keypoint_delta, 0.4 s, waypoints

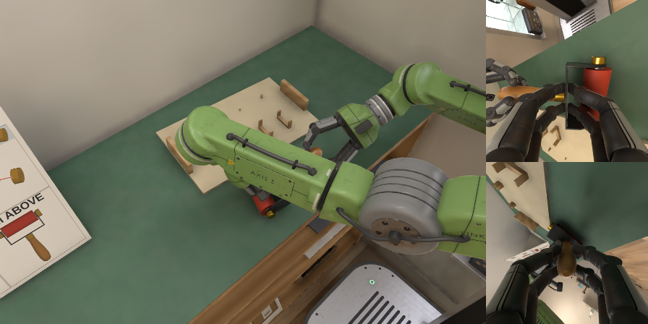R 151 624 486, -79 52 -32, 61 57 -56, 14, tips 18 -15 146, 18 15 147, -18 16 146, -18 -15 147. L 74 661 454, 51 83 24, -77 56 -31, 0, tips 18 5 146, 18 -7 145, -18 -6 146, -18 6 146. Base. Camera 712, 1 80 60, 100 -1 0

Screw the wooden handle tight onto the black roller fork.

R500500500508508492492492508t500508500i500492500m500494500r500508500 L500500500500499500500499500t500479488i500532479m500534476r500467477 B500500500
